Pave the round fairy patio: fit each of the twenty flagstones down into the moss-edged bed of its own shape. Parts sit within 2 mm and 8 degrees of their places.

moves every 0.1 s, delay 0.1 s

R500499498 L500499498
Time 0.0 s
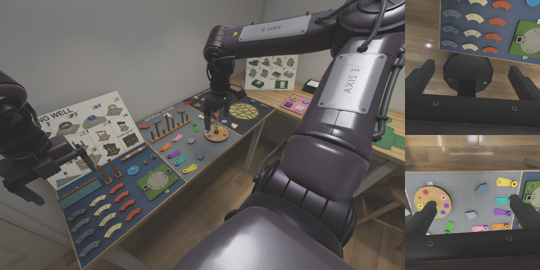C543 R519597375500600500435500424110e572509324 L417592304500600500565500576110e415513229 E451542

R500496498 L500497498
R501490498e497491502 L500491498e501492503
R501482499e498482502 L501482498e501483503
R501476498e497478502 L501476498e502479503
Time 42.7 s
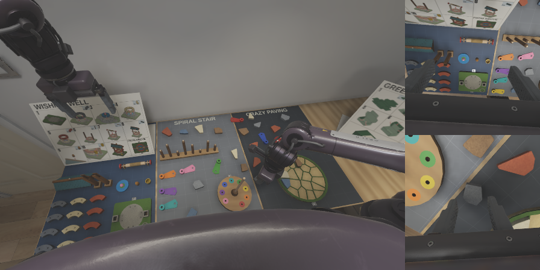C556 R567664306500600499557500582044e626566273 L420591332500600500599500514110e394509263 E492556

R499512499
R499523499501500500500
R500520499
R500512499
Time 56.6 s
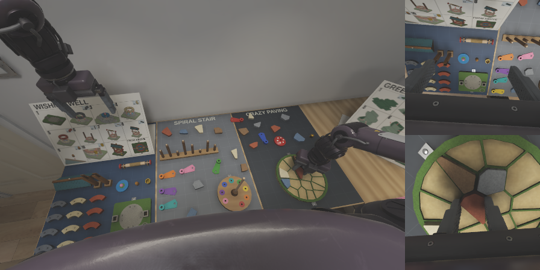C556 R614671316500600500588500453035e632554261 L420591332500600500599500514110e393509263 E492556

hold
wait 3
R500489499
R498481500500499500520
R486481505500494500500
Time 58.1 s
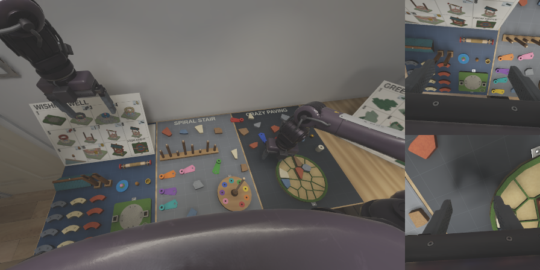C556 R579663328500600500599500489062e624567276 L420591332500600500599500514110e394509263 E492556

R446499501500486500500e474516531
R445500497500486500500e472507534
R446499492500486500500e471498535
R448499486500486500500e469494534
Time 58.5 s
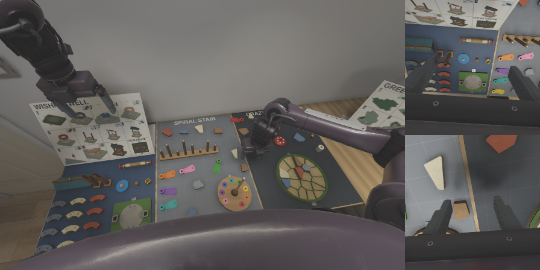C556 R555663329500600500599500511062e613573290 L420591332500600500599500514110e394509263 E492556

R449499482500486500500e468492532
R451499477500485500500e465490531
R454499472500485500500e465493526
R457499467500486501500e464495522
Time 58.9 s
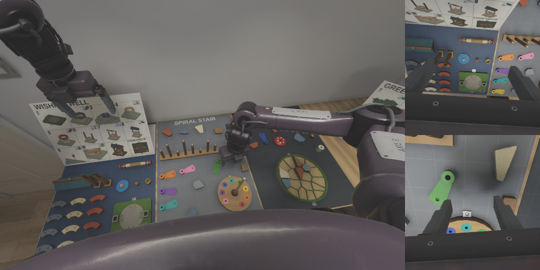C556 R533663322500600500595500533062e600569304 L420591332500600500599500514110e394509263 E492556

R459499464500486501500e464497519
R463499461500486500500e460498517
R466500459500486500500e457499514
R468500456500486500500e455495513
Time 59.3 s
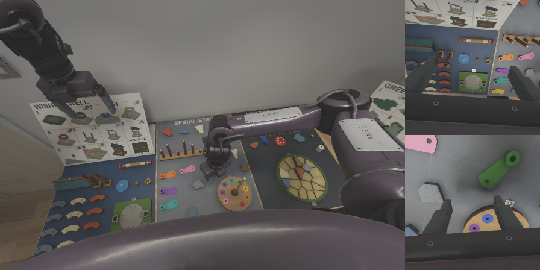C556 R514663307500600500585500553062e583568313 L420591332500600500599500514110e394509263 E492556

R470499454500486500500e454496510
R473499452500486500500e454501505
R476500453500486500500e452498502
R481500459500485501500e458497499
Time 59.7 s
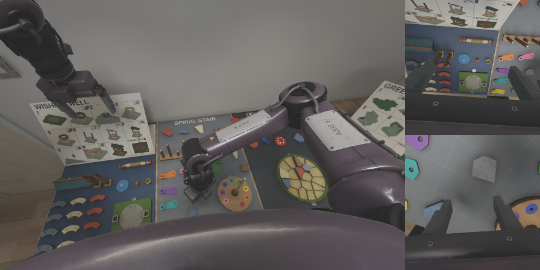C556 R501663287500600500572499570062e562567317 L420591332500600500599500514110e394509263 E492556

R486500467500486500500e468501497
R492501478499489500500
R496501487499492500500
R499501494
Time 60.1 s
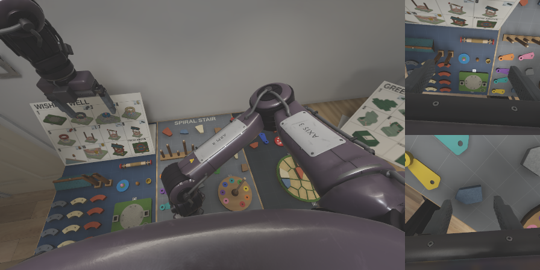C556 R494663272500600500556500583062e547567316 L420591332500600500599500514110e395509263 E492556

hold
hold
hold
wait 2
R502500499
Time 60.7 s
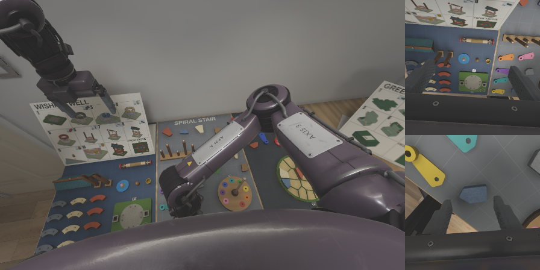C556 R493664271500600500553500585062e545568315 L420591332500600500599500514110e394509263 E492556

hold
hold
R502499500
hold
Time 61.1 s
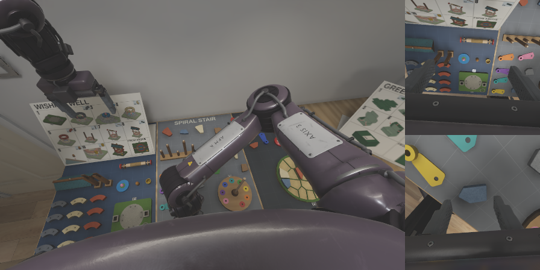C556 R494664271500600500553500585062e545568315 L420591332500600500599500514110e394509263 E492556

R501502499
R500512499
R501522499
R501520498
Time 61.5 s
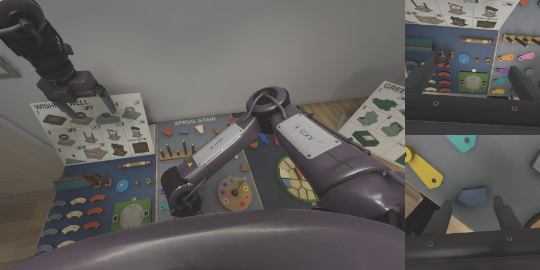C556 R494668271500600500553500585062e545569315 L420591332500600500599500514110e394509263 E492556

R501513499501500501500
R501506499
hold
hold
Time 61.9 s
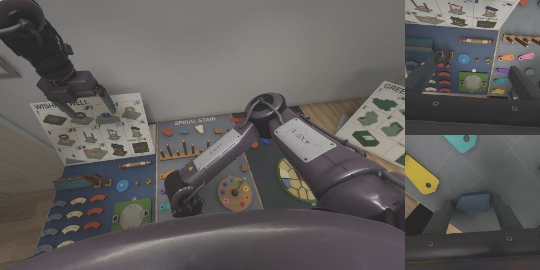C556 R494673271500600500553500585062e545573314 L420591332500600500599500514110e394509263 E492556

R501500499500500500480
hold
hold
hold
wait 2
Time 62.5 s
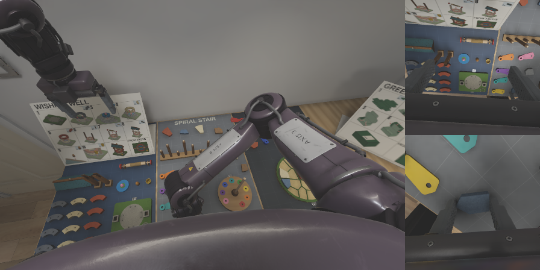C556 R494673271500600500553500585049e545573314 L420591332500600500599500514110e394509263 E492556

hold
R501500499500500500490
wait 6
R501491499
R502481501500501500500
R505476511500505500500
R510476521500510500500
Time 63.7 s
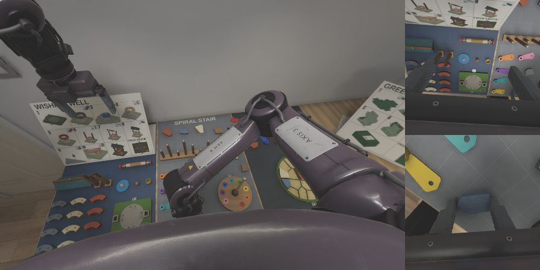C556 R494669271500600500553500585049e546571314 L420591332500600500599500514110e394509263 E492556

R517483534500516500500
R522492544500521500500
R525497547500525500500
R526499546500527500500
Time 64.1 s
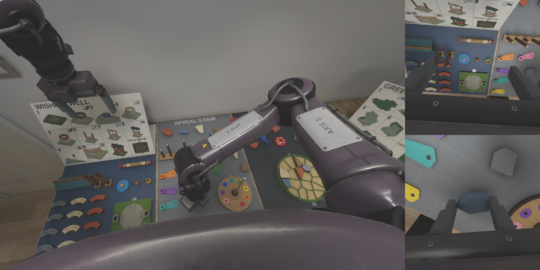C556 R501662285500600500572500570049e560564318 L420591332500600500599500514110e394509263 E492556

R528500545500527500500
R530500544501527500500
R533499541501528500500
R536499538500527500500e535492490
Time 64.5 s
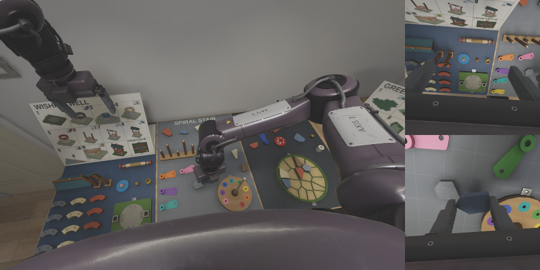C556 R513662306500600500594500534049e579561315 L420591332500600500599500514110e394509263 E492556

R540500536500527500500e534493488
R543500532501527500500e534496485
R547499525501527500500e534497482
R550499520500528500500e533496480
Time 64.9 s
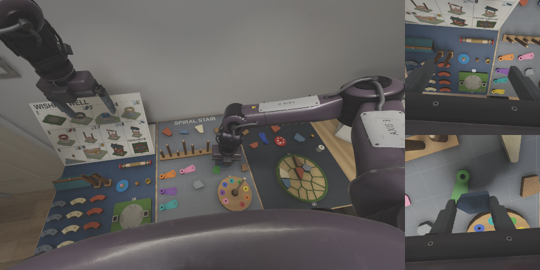C556 R530661322500600500600500492049e594559309 L420591332500600500599500514110e394509263 E492556

R551500512500528500500e533496477
R552499504500527500500e532496474
R553500495500527500500
R552500489500527500500
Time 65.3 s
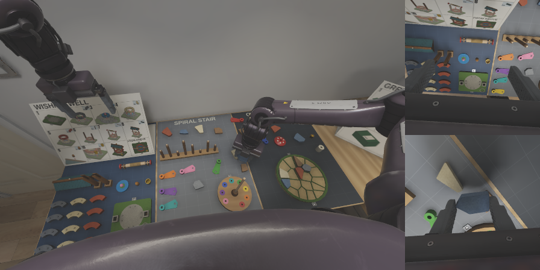C556 R552662328500600500587500451049e610557298 L420591332500600500599500514110e394509263 E492556

R551499483500527499500
R549499478500527499500
R547500473500527500500
R545499471500527500500
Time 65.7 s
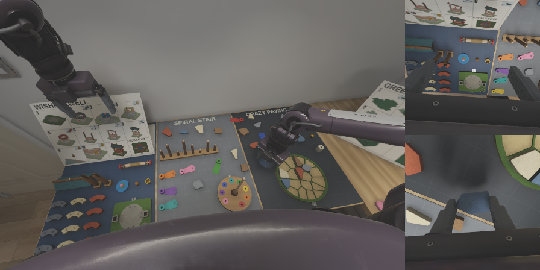C556 R575662322500600500559500419049e624555280 L420591332500600500599500514110e393509263 E492556

R543499468500528500500
R541500466500528500500
R540500464500527500500
R537500464500526500500
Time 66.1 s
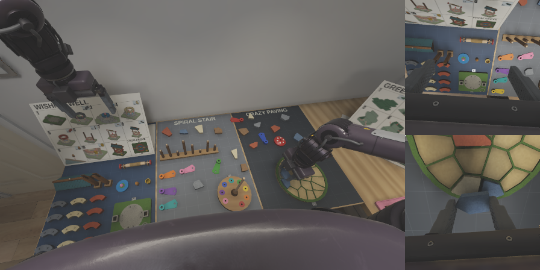C556 R595662308500600500520500402049e633551259 L420591332500600500599500514110e393509263 E492556

R531503469500523500500e503494464
R523506475499519500500e501497475
R513507484499513499500e499500489
R506506492500508499500
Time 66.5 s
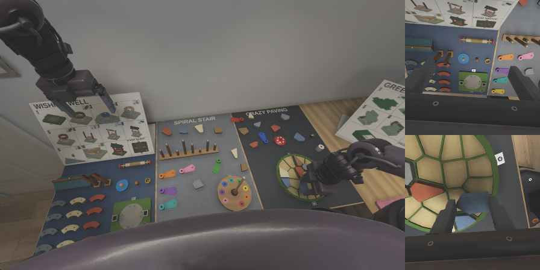C556 R609663295499600500484500401049e634547242 L419591333500600500599500514110e394509264 E492556

R503504496
hold
hold
hold
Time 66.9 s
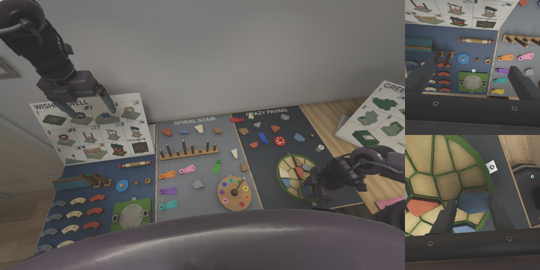C556 R611665293500600500477500403049e634548240 L420591333500600500599500514110e394509263 E492556

R499499499
hold
R498499500
R497499499
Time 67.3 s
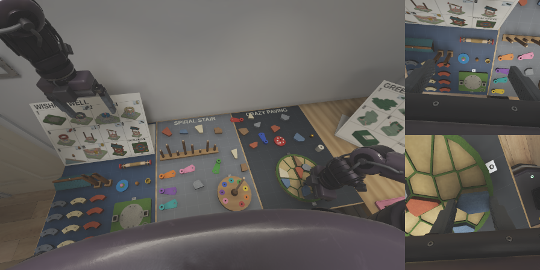C556 R611665293500600500477500403049e634548241 L420591333500600500599500514110e394509264 E492556

R498499499
hold
hold
R500506499
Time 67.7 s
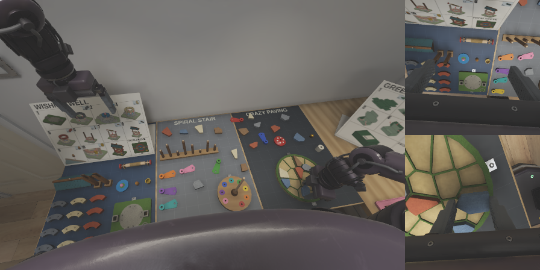C556 R610665293500600500477500403049e634548241 L420591333500600500599500514110e394509264 E492556

R500513499
R499512499
R499507499501500500510
R500503499500500500507
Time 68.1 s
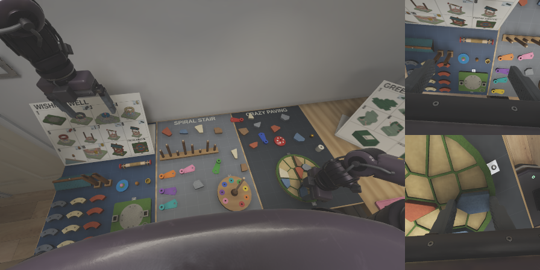C556 R610670293500600500477500403049e634548244 L419591333500600500599500514110e393509263 E492556

hold
R499499499
hold
hold
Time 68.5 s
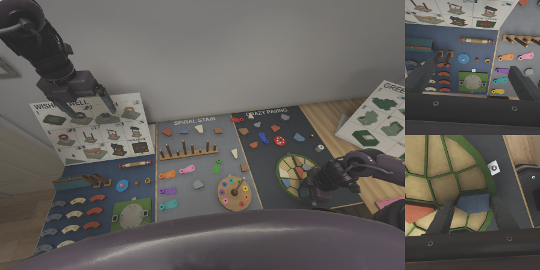C556 R610671293500600500477500403056e634549245 L420591332500600500599500514110e394509264 E492556

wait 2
R500490499
R500482501501499500500
R502482511501492499500
R505487522500483498500
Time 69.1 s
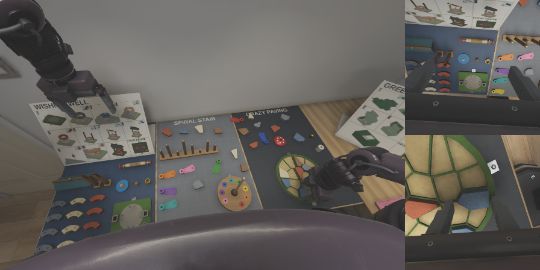C556 R610667293500600500477500403056e634548242 L420591332500600500599500514110e393509263 E492556

R507492534499474497500
R509496541500467497500
R510499542501461497500
R510499541501458497500
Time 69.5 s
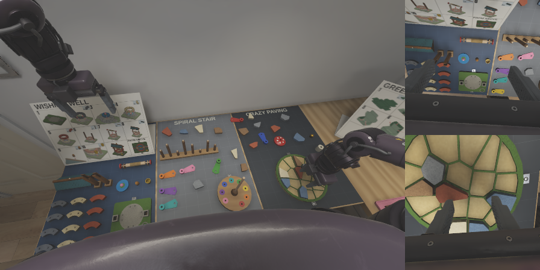C556 R614663308504600501515500401056e634549251 L419591333500600500599500514110e394509264 E492556

R510498541502457497500
R510498541502456497500
R510499540502456498500
R510499542503456499500
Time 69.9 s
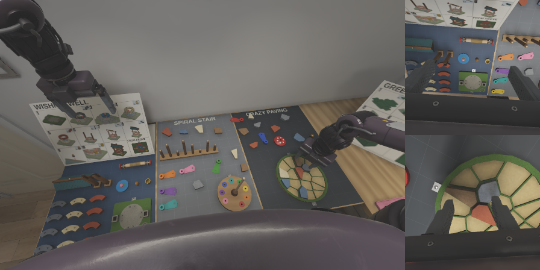C556 R619663326506600506573500431056e632552263 L420591332500600500599500514110e393509263 E492556

R510499542504456499500e491503528
R510499541504456499500e489502530
R510498542504456499500e485501532
R510498540504457500500e482503533
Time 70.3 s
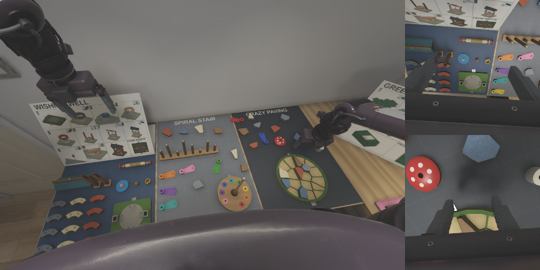C556 R623663345500599512600501492056e628553274 L420591332500600500599500514110e393509263 E492556

R508499534503462500500
R506500527503468500500
R503500518502478500500
R502500509501488500500
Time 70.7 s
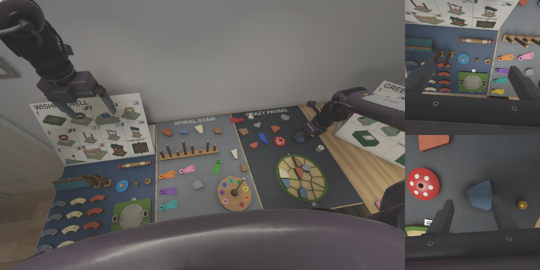C556 R627664361491599515587500549056e620555287 L420591332500600500599500514110e393509263 E492556

R501499503501495500500
hold
hold
hold
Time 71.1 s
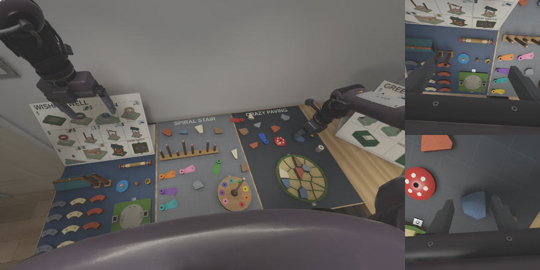C556 R628664364489598514581500558056e617556290 L420591332500600500599500514110e393509263 E492556

R499511498
R499522499
R499520499500501500500
R499512499500501500481
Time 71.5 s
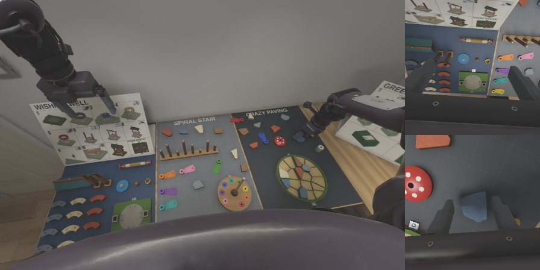C556 R628669364490598514581500558056e616559292 L420591332500600500599500514110e393509263 E492556

R499505498
R499500498
hold
hold
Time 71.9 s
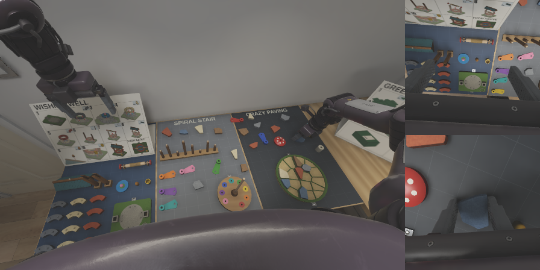C556 R628673364490598514582500557044e614562293 L420591332500600500599500514110e393509263 E492556

hold
hold
R499499499500500500490
hold
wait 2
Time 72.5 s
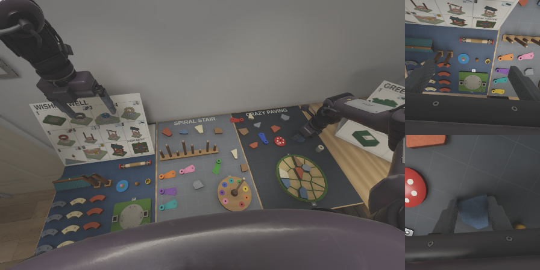C556 R628673364490598514582500557043e614562293 L420591332500600500599500514110e393509263 E492556

R499498498
hold
R499498498
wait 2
R499489499
R499480498500501499500
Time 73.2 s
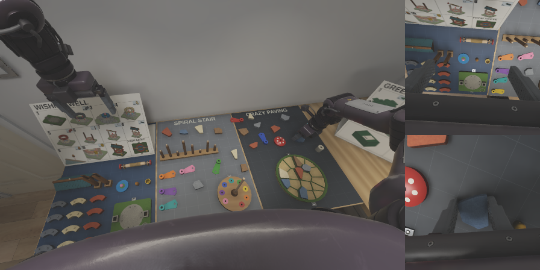C556 R628673364490598514582500557043e614562293 L420591332500600500599500514110e393509263 E492556

R500478493500507499500
R501480487500514500500
R503483479500523501500
R504488472500530500500
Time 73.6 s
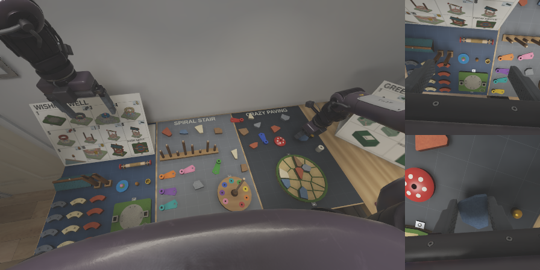C556 R628665361492599515588500548043e620556287 L420591332500600500599500514110e393509263 E492556

R505493468500535500500
R505497468500538500500
R505498468500539500500
R504499468500539500500
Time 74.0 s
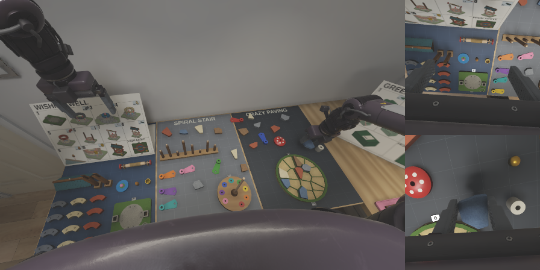C556 R631662349501598518600500497043e628554272 L419591332500600500599500514110e393509263 E492556

R505499469500540500500
R505499468500540500500
R505499468500540500500
R505500468500539501500
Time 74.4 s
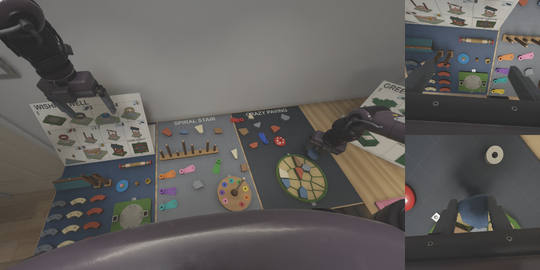C556 R633662335511598514580500440043e632552262 L419591332500600500599500514110e393509263 E492556

R505501469500539501500
R504503469499539500500
R503505475500534500500
R503506481500528500500
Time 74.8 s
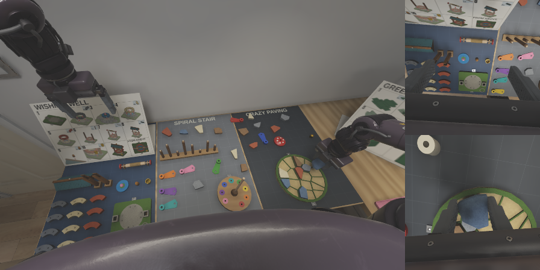C556 R636663322516599506532500405043e633551257 L419591332500600500599500514110e393509263 E492556

R501506488500520500500
R500504494500511500500
R500502497500505500500
hold
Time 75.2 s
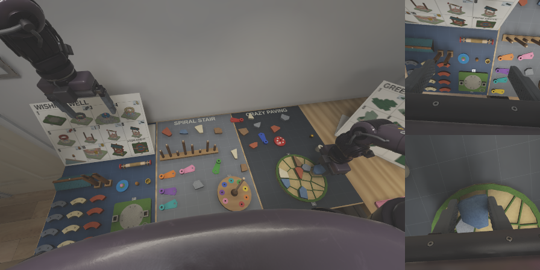C556 R637665316517599501501500400043e633551257 L419591332500600500599500514110e393509263 E492556

hold
hold
R499505499
R499512500
